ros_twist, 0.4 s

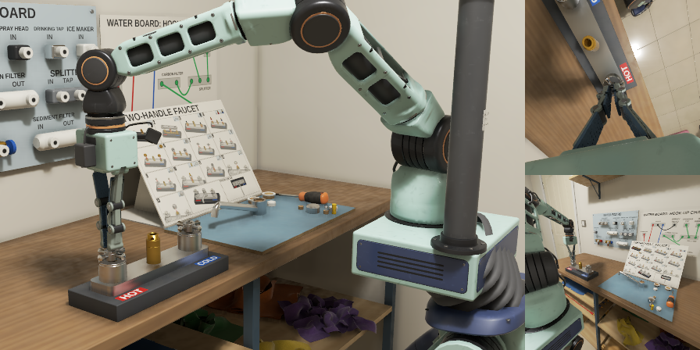R 415 437 123, -1 -1 -100, -98 18 0, 8. Base. Camera -403 1182 467, 55 -81 -21, -82 -57 1

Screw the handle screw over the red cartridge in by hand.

twist: {linear: {x: 0.000, y: 0.000, z: 0.003}, angular: {x: 0.02, y: 0.01, z: 2.02}}
gripper: {position: 0.023}
cmd_vel: {linear: {x: 0.000, y: 0.000}, angular: {z: 0.000}}
